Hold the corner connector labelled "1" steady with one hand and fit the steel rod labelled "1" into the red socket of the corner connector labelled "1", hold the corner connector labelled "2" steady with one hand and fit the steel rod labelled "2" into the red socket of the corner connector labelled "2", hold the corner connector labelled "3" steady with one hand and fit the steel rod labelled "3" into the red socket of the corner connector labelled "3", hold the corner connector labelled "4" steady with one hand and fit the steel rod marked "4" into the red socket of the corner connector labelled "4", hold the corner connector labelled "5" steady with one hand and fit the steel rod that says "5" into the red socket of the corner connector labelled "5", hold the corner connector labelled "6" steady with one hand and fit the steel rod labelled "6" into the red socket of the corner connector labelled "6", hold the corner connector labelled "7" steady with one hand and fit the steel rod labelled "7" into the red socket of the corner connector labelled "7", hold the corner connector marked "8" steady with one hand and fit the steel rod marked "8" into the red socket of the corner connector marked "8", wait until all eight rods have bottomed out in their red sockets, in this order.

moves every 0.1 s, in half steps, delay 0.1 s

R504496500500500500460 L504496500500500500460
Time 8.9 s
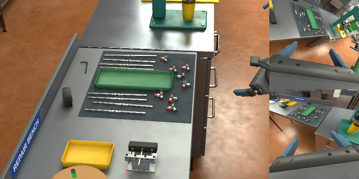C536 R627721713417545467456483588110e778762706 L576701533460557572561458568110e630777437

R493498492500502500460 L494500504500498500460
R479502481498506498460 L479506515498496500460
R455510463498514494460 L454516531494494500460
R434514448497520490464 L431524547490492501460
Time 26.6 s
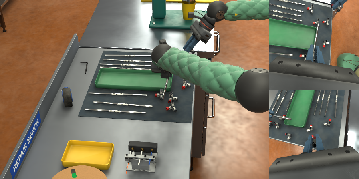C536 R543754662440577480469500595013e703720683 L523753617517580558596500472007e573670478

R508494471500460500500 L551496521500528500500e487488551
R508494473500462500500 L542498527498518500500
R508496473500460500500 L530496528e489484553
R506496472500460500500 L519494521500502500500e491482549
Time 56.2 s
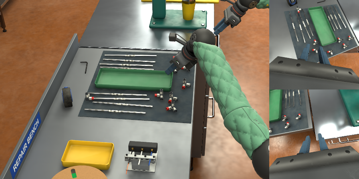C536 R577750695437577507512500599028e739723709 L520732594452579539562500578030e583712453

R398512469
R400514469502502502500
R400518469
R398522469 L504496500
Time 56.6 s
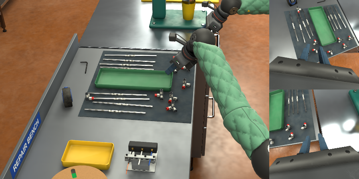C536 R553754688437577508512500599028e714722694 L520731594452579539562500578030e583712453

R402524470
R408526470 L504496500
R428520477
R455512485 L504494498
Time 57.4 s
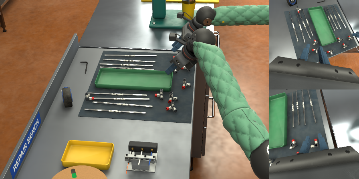C536 R530761681436577508512500599028e693720673 L520731594452579539562500578030e583712454

hold
R502516498
R504536500498500500500 L502496500500500500494
R506550500 L495500514500498500500
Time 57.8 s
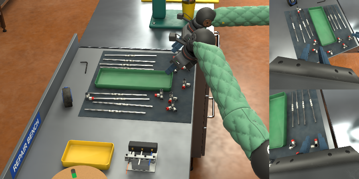C536 R530765681436577508512500599028e693722672 L520731594452579539562500578030e583713454

R506546502 L486504533500494502500
R504530500 L472512562500490502500
R504514498500500502473 L461516583500486504500
L456518595500484504500
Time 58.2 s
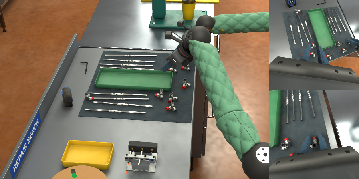C536 R530773681436576508513500599028e693726671 L514734605449578536557500582024e579730471

R506496500500500500500 L454516599500482504500
L454516599502482504500
R506494498 L454520597502482506500
L454522595500482506500
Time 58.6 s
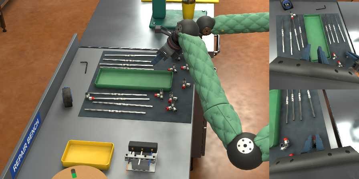C536 R530773681436577508513500599013e694726671 L504739626444577530547500588024e575742499

R504492496 L454522595500484506500
R504476498 L454522595502484504500
R506458498500496500500 L454526597502482504500
R510442495500488500500 L454526593500482506500e504496626
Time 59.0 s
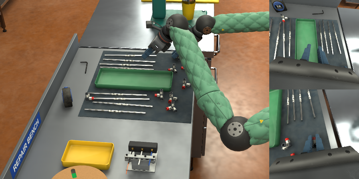C536 R530769681436577507512500599013e694724672 L494745646439576523536500593024e575746524

R516436493500478500500 L456528595500484506500e497466612
R519444489500470502500 L454528595502484506500e491438609
R523462486500464502500 L454528593502482504500e497428610
R525478486500460500500 L454532591502482504500e504426624
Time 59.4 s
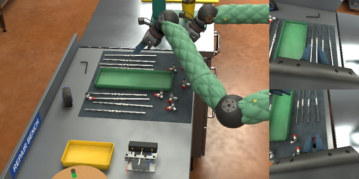C536 R534760679436576495492500600013e697722677 L485752667435574516525501597024e574735545

R523484488498460500500 L454534589502484504500e517430635
R523486486498460500500 L453536585502484504500e530430650
R525486486500460500500 L457534583502486504500e547434667
R527486486500460500500 L468522562502488504500e554448653
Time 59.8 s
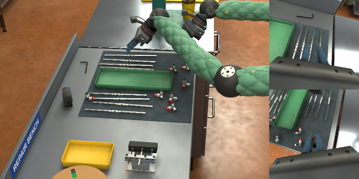C536 R538758677440576477464500593013e698723678 L475760686432573509514501599024e577720570

R527484488500462500500 L480512537502492502500
R527486486500460500500 L491504513
R525486484500460500500 L500502500500498502500
R525488486500460500500
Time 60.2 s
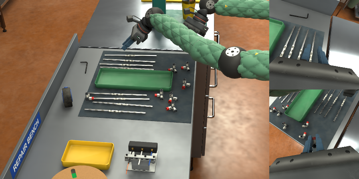C536 R542756674449576461439500580013e697723676 L472762691431572507510500600024e582716581

R527486488500462500500
R530486492500462500500 L504496498
R530486492500464500500
R525486490500470500500
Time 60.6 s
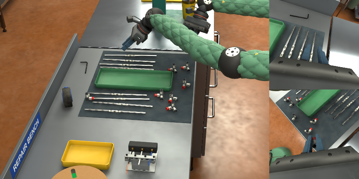C536 R547754673461576448420500560013e694720674 L472763691431572506510501600024e582716581

R520488493500480500500 L506494498
hold
hold
R506496500500500500500
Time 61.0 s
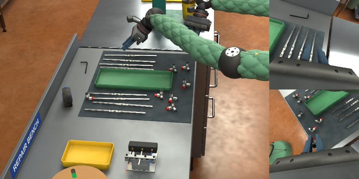C536 R549753672466576445415500553013e693718672 L472763691431572506510501600024e582716581

hold
R506496498 L504498498
L504512496
L502530496502500498500
L502544496
